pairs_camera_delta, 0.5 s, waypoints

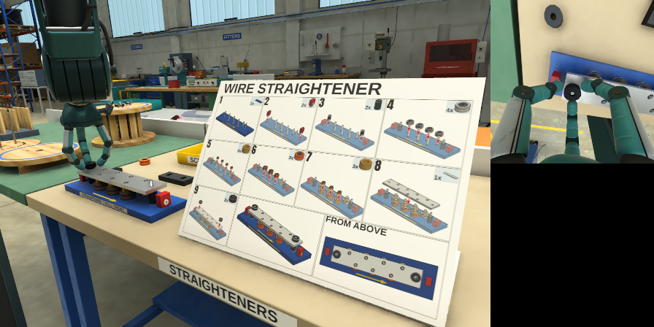R -399 -6 867, 5 96 28, 58 20 -79, 34, tips 0 -25 152, 22 13 152, -22 13 153. Base. Camera 295, -5 -96 -28

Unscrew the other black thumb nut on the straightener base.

position x=+0 y=+1 z=+0 rotation rx=-0.6 ry=-1.9 rz=-0.6 grip=-23 thumb thumb_x=+0 thumb_y=+6 thumb_z=-2 index index_x=-7 index_y=-5 index_z=-2 middle middle_x=+9 middle_y=-5 middle_z=-3 | base forward=+0 left=+0 turn_left=+0.0
